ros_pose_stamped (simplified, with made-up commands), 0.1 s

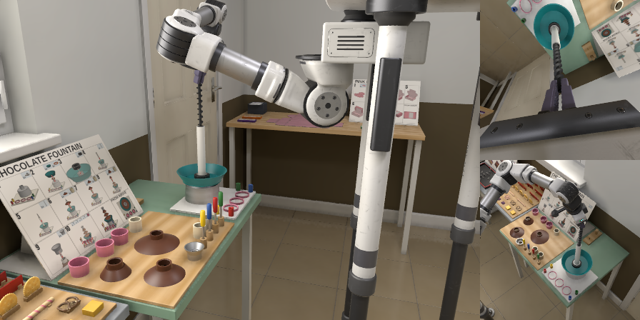R 669 -301 439, 31 -13 -94, 38 92 0, 7. Base. Camera 176 947 562, 26 -92 -29, -96 -27 0
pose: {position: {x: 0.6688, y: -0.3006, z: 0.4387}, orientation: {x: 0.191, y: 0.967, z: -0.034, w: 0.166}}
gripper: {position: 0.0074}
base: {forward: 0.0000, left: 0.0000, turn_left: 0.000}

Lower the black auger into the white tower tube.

pose: {position: {x: 0.6689, y: -0.3006, z: 0.4057}, orientation: {x: 0.191, y: 0.967, z: -0.034, w: 0.165}}
gripper: {position: 0.0000}
